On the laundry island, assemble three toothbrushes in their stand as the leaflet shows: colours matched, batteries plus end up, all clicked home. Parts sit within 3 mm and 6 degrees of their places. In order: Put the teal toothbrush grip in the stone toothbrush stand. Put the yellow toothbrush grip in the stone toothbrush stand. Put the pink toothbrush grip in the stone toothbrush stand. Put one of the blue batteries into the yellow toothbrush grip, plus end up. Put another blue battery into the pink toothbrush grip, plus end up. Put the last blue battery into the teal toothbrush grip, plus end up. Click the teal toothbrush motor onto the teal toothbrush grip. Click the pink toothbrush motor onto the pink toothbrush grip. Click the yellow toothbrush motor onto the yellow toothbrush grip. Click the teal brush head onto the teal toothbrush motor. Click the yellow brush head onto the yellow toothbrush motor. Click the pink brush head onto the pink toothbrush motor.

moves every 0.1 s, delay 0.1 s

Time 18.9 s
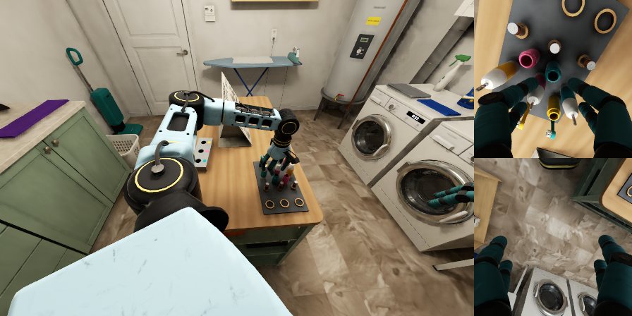C546 R619578280500600500449500586112t519434631i519566631m481566631r481434631e594534208 L540627359500600500411500454036t519526631i519474631m481456631r481544631e465557350 E559545

hold
hold
Lm500495500r500505500
Lm500496500r500504500
Lm500496500r500504500
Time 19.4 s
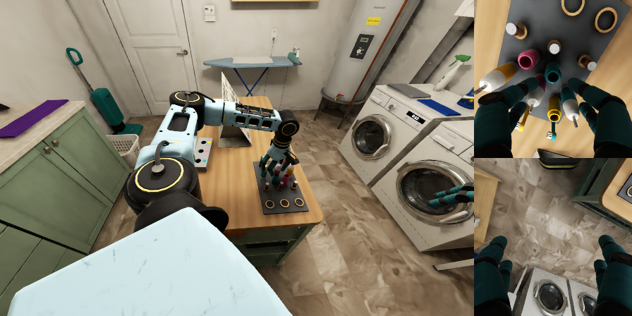C546 R619578280500600500449500586112t519434631i519566631m481566631r481434631e594534208 L540627359500600500411500454036t519526631i519474631m481453631r481547631e465557350 E559545

Lm500497501r500503501
Lm500497501r500503501
Lm500497501r500503501
Lm500496500r500504500
Lm500496500r500504500
Lm500495500r500505500
hold
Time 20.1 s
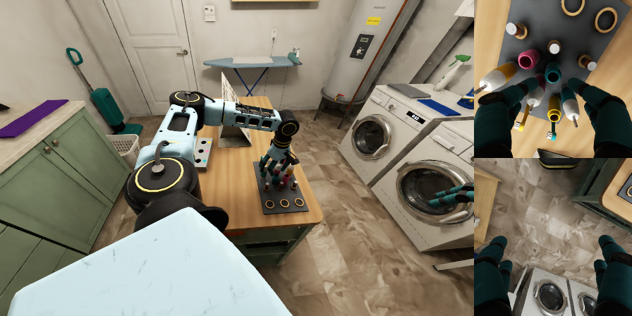C546 R619578280500600500449500586112t519434631i519566631m481566631r481434631e594534208 L540627359500600500411500454036t519526631i519474631m481446632r481554632e465557350 E559545

Lm500496500r500504500
Lm500496500r500504500
Lm500496500r500504500
Lm500496499r500504499
Lm500496499r500504499
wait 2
